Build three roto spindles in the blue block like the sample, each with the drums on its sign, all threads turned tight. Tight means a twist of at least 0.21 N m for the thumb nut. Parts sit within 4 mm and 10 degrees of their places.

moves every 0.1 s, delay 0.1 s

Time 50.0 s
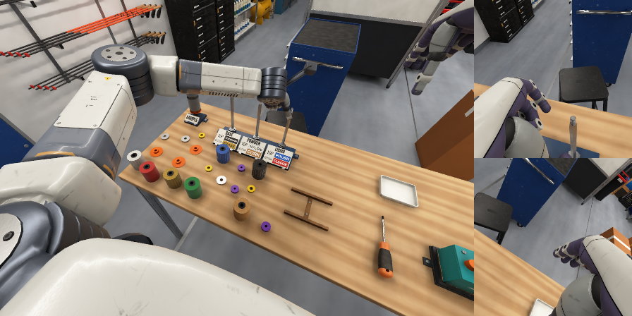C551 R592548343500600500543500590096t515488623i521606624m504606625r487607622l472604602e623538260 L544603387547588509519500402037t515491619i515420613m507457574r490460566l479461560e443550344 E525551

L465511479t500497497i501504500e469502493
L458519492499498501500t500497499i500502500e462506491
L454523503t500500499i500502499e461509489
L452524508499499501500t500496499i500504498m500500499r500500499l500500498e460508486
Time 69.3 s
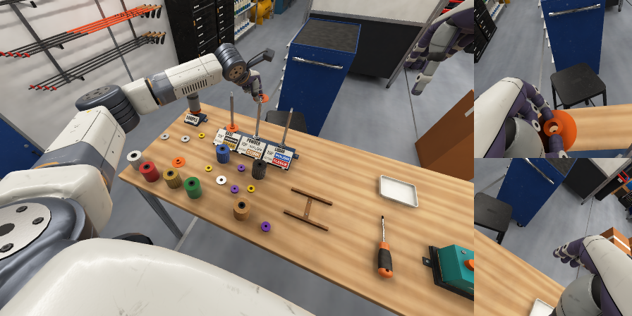C551 R592548343500600500543500590096t515488623i521606624m504606625r487607622l472604602e623538260 L524602403542591495487500401010t518471606i518438608m507455564r490457558l479458552e428569339 E525551

L499533500
L500544500
L501550500
L500552500e504519495
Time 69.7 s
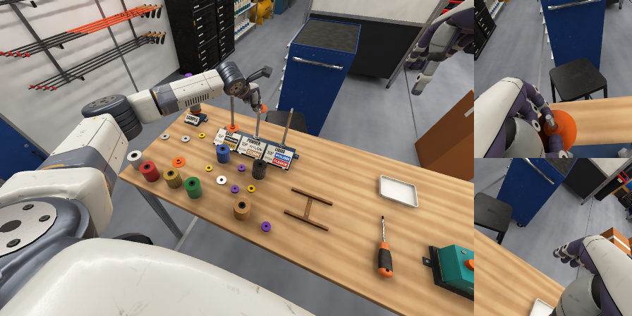C551 R592548343500600500543500590096t515488623i521606624m504606625r487607622l472604602e623538260 L524615403542591495487500401010t518471606i518438608m507455564r490457558l479458552e429574338 E525551

L500552500e505518495
L499550500e507519495
L500546500e509519495
L500538500
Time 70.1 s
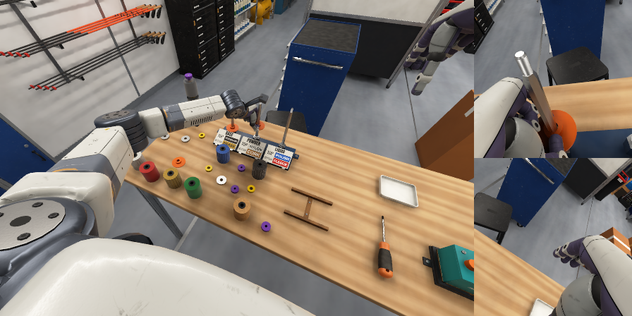C551 R592548343500600500543500590096t515488623i521606624m504606625r487607622l472604602e623538260 L524638403542591494487500401010t518471606i518438608m507455564r490457558l479458552e431583336 E525551

L500525500
L500513500
L500504500
hold
